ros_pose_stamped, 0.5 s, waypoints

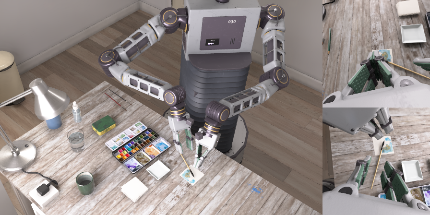R 618 -239 64, 49 16 -86, 31 -95 -1, 38. L 716 -195 70, 48 -35 -81, -58 -81 1, 0. Camera 1625 -439 1290, -71 7 -70, 8 100 1
right_pose: {position: {x: 0.6179, y: -0.2389, z: 0.0640}, orientation: {x: -0.952, y: -0.150, z: -0.264, w: 0.045}}
right_gripper: {position: 0.0375}
left_pose: {position: {x: 0.7159, y: -0.1945, z: 0.0700}, orientation: {x: 0.905, y: -0.289, z: 0.295, w: 0.097}}
left_gripper: {position: 0.0000}

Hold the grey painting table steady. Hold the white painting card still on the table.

right_pose: {position: {x: 0.6264, y: -0.2407, z: 0.0493}, orientation: {x: -0.952, y: -0.151, z: -0.264, w: 0.045}}
left_pose: {position: {x: 0.7236, y: -0.1925, z: 0.0564}, orientation: {x: 0.903, y: -0.296, z: 0.294, w: 0.098}}
